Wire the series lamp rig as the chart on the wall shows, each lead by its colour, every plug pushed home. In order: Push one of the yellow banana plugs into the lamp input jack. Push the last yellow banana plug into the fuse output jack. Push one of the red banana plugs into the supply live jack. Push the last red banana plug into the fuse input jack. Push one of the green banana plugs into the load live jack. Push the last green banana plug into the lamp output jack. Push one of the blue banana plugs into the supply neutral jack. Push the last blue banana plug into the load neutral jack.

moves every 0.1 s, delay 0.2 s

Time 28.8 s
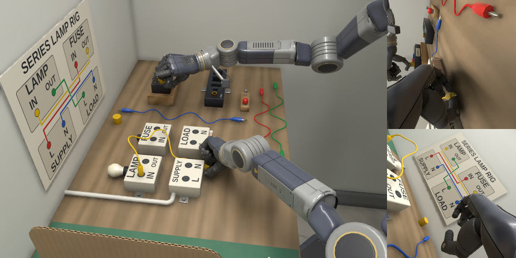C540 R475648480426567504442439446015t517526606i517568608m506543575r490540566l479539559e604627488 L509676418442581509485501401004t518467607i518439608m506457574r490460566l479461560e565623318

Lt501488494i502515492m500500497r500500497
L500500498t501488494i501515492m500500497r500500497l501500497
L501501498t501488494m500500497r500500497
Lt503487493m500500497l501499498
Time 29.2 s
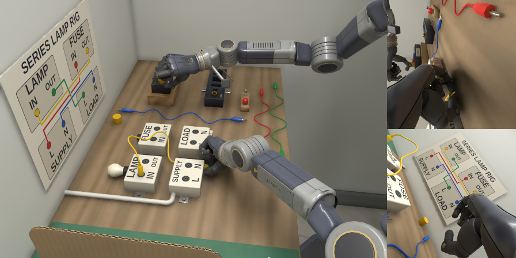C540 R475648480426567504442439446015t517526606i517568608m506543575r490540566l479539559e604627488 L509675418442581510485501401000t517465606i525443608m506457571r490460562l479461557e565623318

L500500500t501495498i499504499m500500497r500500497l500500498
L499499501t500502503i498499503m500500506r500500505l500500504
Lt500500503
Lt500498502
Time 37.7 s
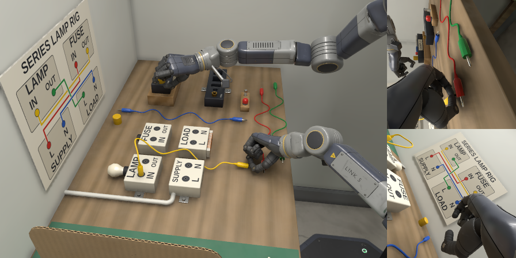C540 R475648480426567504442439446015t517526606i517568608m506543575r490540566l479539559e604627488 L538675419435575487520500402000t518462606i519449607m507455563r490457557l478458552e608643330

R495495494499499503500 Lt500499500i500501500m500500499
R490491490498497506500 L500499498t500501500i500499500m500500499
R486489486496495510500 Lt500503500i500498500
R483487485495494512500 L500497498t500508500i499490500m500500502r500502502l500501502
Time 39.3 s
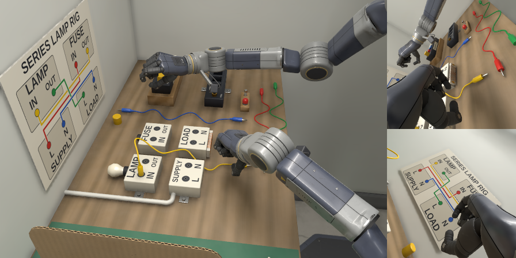C540 R465641472415552492459426447015t517526606i517568608m506543575r490540566l479539559e593628479 L523659407478596518511521403015t517474606i517432608m507457574r490460566l479460559e581632313

L497497518494511475500
L500499517492512476500
L501501517491512479500
L502504517491511482500
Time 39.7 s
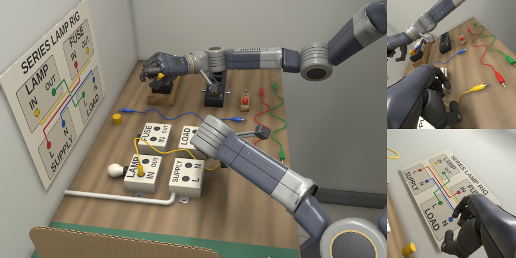C540 R465641472415552492459426447015t517526606i517568608m506543575r490540566l479539559e593628479 L520657412519597513503513401015t517474606i517432608m507457574r490460566l479461560e559619322

L504506516493510485500
L507511511495506491500
L509514504497503496500
L507510499
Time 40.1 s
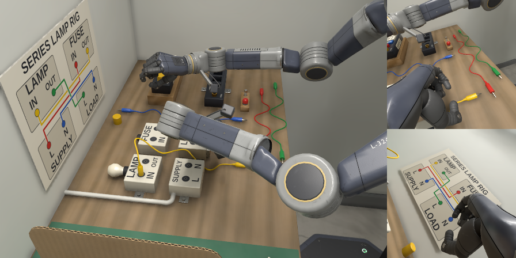C540 R465641472415552492459426447015t517526606i517568608m506543575r490540566l479539559e594628479 L521658419547588496487502401015t517474606i517432608m507457574r490460566l479461560e547608343

hold
hold
hold
L509508499500499502500e504506491
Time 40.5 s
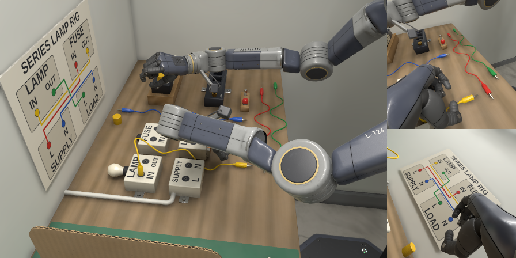C540 R465641472415552492459426447015t517526606i517568608m506543575r490540566l479539559e594628479 L524662420550586492485500401015t517474606i517432608m507457574r490460566l479461560e548608348

L519516498501499505500e508515480
L523523497501499507500e513519477
L522527497501498508500
L515525499
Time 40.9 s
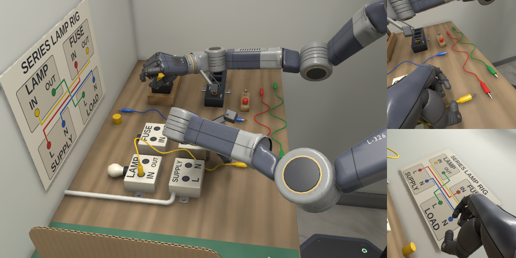C540 R465641472415552492459426447015t517526606i517568608m506543575r490540566l479539559e594628479 L529667420545589493485500401015t517474606i517432608m507457574r490460566l479461560e551613341

L507519499
L502510499
hold
L501499500501500501500
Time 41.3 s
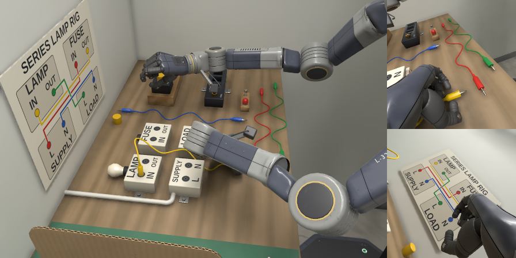C540 R465641472415552492459426447015t517526606i517568608m506543575r490540566l479539559e593628479 L533676419541591494487500401015t517474606i517432608m507457574r490460566l479461560e554618338

hold
hold
Lt500496500i500504500
L501500499t500495500i500505500
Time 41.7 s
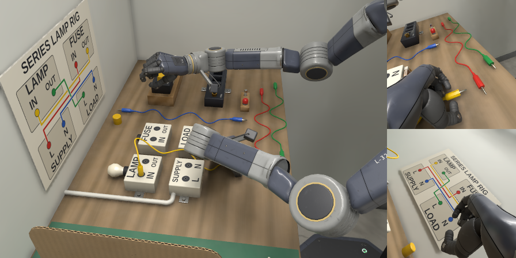C540 R465641472415552492460426447015t517526606i517568608m506543575r490540566l479539559e593628479 L533677420540591495487500401015t517474606i517432608m507457574r490460566l479461560e555618338

L501501499i500505500
Li501505500
Li501505500
Lt500499500i501505500
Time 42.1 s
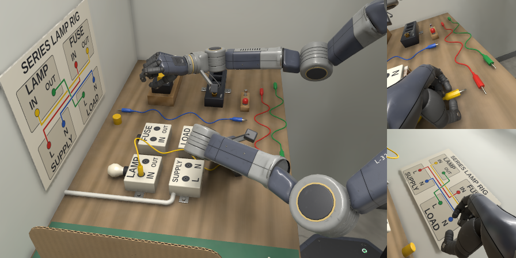C540 R465641472415552492459426447015t517526606i517568608m506543575r490540566l479539559e593628479 L533677419540591495487500401008t517470606i518437608m507457574r490460566l479461560e555618338

Lt500497500i500505500
Lt500496500i500505500
Lt500498499i500503498
Lt501491495i502509494m500500498r500499498l500499498
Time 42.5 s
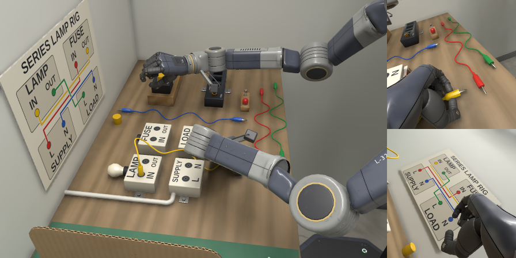C540 R465641472415552492459426447015t517526606i517568608m506543575r490540566l479539559e593628479 L533677420540591495487500401004t517468606i518442608m507457574r490460566l479461560e555618338

Lt502485491i503515489m500500497r500500497l501500497
Lt502483490i503516489m500500497l501499497
Lt502482491i503517490m500500497r500500497l501499497
Lm500500497r500500497
